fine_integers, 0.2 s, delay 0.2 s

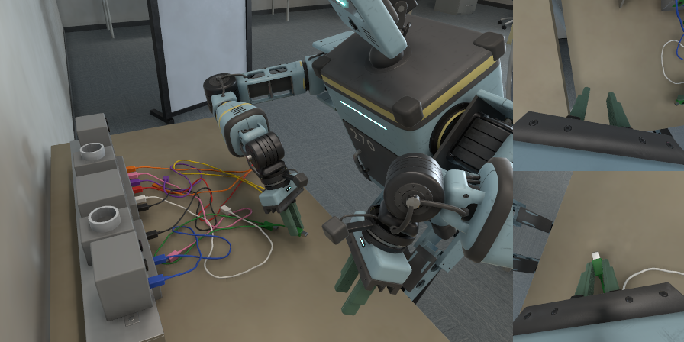R 348 30 46, -23 38 -90, 85 53 0, 16. L 446 353 196, 27 -11 -96, -34 -94 1, 32. Base. Camera 739 675 680, -34 -77 -53, -91 41 0
34766,2973,4624,-13270,-23802,-3128,1578,44597,35297,19649,30006,-5257,4476,3173,0,0,0

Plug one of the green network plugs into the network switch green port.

39605,3268,9164,-18699,-20473,-4342,773,44583,35278,19628,30008,-5257,4477,3173,-8,-28,-2
